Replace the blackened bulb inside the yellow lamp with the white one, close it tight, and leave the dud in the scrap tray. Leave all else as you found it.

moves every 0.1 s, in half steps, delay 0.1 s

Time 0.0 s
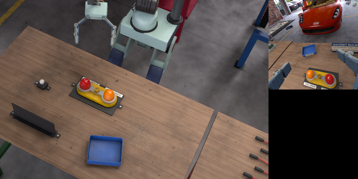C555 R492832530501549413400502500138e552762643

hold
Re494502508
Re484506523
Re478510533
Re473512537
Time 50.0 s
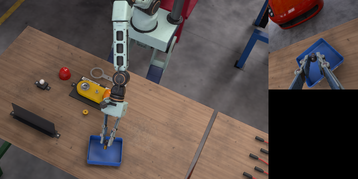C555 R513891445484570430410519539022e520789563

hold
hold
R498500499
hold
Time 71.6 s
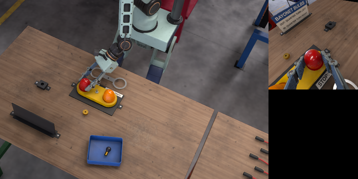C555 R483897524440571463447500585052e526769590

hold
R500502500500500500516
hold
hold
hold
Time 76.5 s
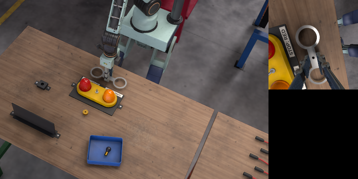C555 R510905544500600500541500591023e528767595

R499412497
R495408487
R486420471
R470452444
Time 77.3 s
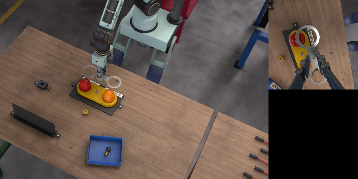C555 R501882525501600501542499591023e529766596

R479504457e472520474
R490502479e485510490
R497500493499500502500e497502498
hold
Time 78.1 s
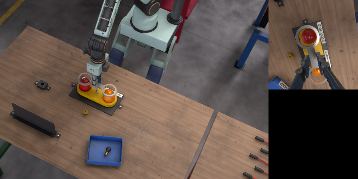C555 R497885517500600500542500591023e522771588

R502540501
R500534500
R500528500
R500522500
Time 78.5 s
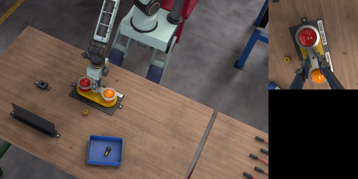C555 R497893517500600500542500591023e519773585

R500522500
R500520500
R500518500
R500510500
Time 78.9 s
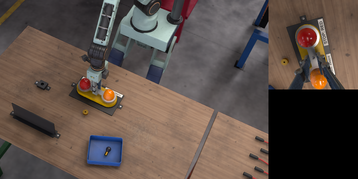C555 R497898517500600500542500591023e518775583

hold
hold
R500502500500500500517
hold
R500504500
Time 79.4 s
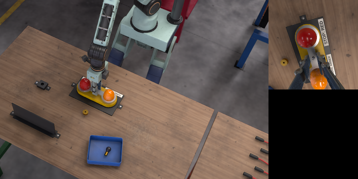C555 R497898517500600500542500591025e518775583

hold
hold
hold
R500490500
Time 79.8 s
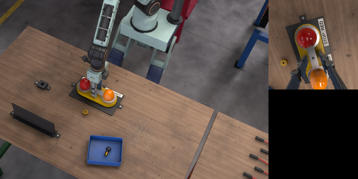C555 R497899517500600500542500591040e517776583

R500476500
R500454500
R498430499
R493430488500490500500
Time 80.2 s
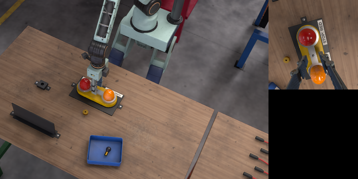C555 R497891517500600500542500591040e519774585

R485454468500476500500
R475478444501458498500
R467494424501442498500
R463504415500432500500
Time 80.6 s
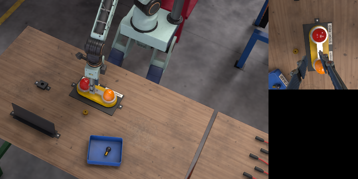C555 R493882508501600500520500598040e518774585

R464512418499426502500
R470530434497428501500
R482552459497432501500
R492558480497444501500
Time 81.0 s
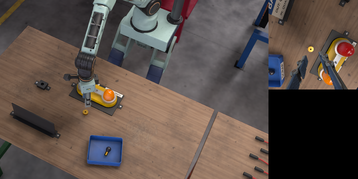C555 R486887492501600501466499594040e508788573

R498546492497462501500
R498526499499480502500
hold
hold
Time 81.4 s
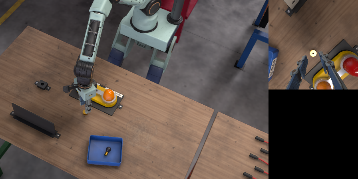C555 R485895490500600500444500583040e504794569

hold
hold
R502518501
R502534501
R502542501
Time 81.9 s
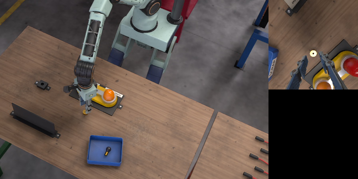C555 R485896491500600500444500583040e504794569

R500542500
R500534500
R500526500
R500514500
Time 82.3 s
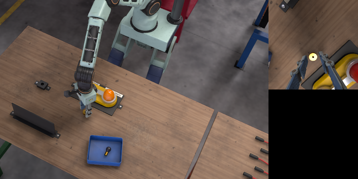C555 R485905491500600500444500583040e502797567

hold
hold
R500498500500500500472
hold
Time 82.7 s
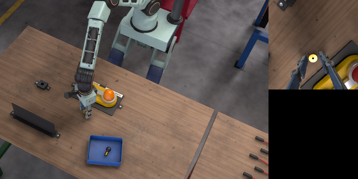C555 R485907491500600500444500583040e502798567

hold
hold
hold
hold
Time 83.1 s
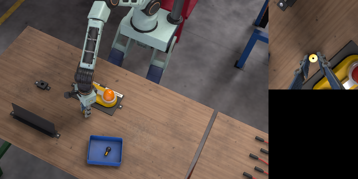C555 R485907491500600500444500583026e502798567

hold
hold
R500482500500494500500
R500460500500488500500
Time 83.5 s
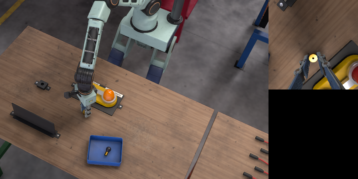C555 R485906491500600500444500583025e502798567

R500430500500480500500
R502412504500472500500
R506414516500466500500
R511430529501464498500
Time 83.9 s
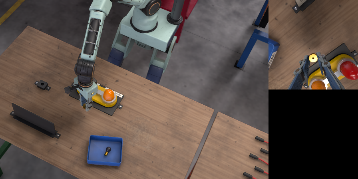C555 R486891491499600500430500571025e503793571

R515456542501462498500
R520476552501462498500
R525490560500464500500
R527496564500464500500
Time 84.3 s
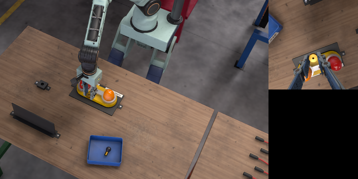C555 R490882501500600500413500549025e505784580

R527500564501464498500e501472556
R526502566501464498500e489484560
R523510559501466498500e480494554
R520522549501472498500e471504543
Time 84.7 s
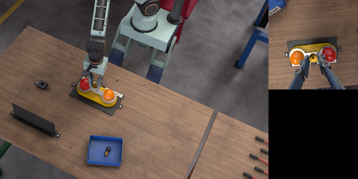C555 R495883515499600500403499523025e506778593

R511534529501484498500e463518523
R505536511e462526506
R502522501e475520498
R500506500500500500500
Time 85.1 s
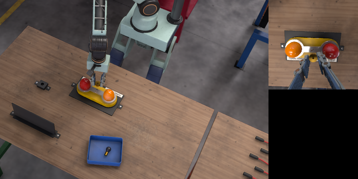C555 R498889521500600500401500513025e499781599

R500500500
hold
R499500497
R498502489
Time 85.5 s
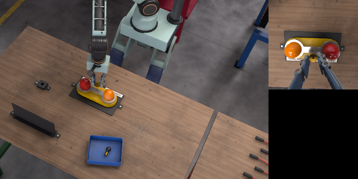C555 R497890521500600500401500513025e498781599

R499504480
R499508480
R497510486
R497510493
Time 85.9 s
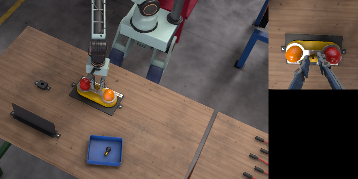C555 R497891517500600500401500513025e497783596

R499512497
R500512500
R500510500
hold
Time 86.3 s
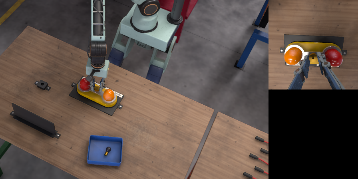C555 R497893517500600500401500513025e496785595

hold
hold
R500504500500506500500
R500508500500516500500
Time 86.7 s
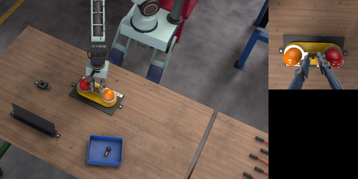C555 R497894517500600500401500513025e496785594

R501506498500544500500
R501502498499574502500
R499502497499594502500
R499502497499602502500
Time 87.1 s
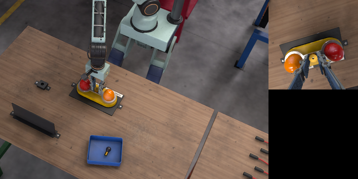C555 R497895517500600501415500552025e499783592

R499502497500606500500
R499504497500610500500
R499504497501608503500
R499504497502606501500
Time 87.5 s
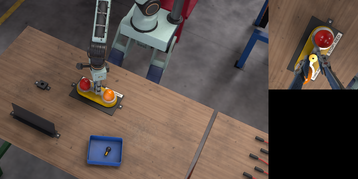C555 R497895517500600500479500598025e506779590

R499504497502606501500
R499504497502608501500
R498504499502608501500
R498504499503608499500e522496486
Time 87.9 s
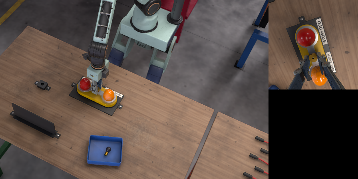C555 R497895517500600499556500583025e513776587

R500504500503608499500
R500504500501610498500
R500504500501608498500
R500504500501608498500
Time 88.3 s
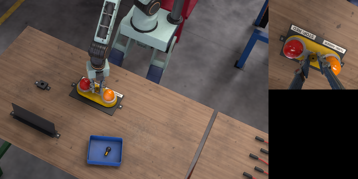C555 R497895516500600499599501516025e519774584

R500504500501608498500
R500504500501608498500
R500504500501608498500
R500504500501608498500
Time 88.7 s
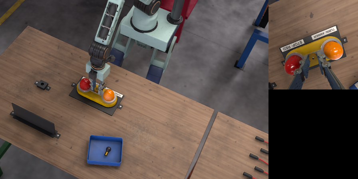C555 R497895516499600500579500439025e525773581

R500504500500608500500
R500504500500608500500e514502490
R500504500500608500500
R501504498500608500500
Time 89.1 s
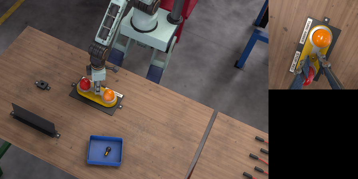C555 R497895516500600500511500401025e529773579

R501504498500608500500
R501504498500608500500
R501504498500610500500
R501504498500608500500
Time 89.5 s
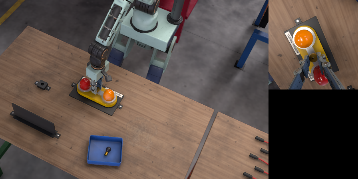C555 R497895517500600500435500424025e534773576

R501504498500608500500
R501502498500608500500
R501502498500608500500
R501502498500604500500
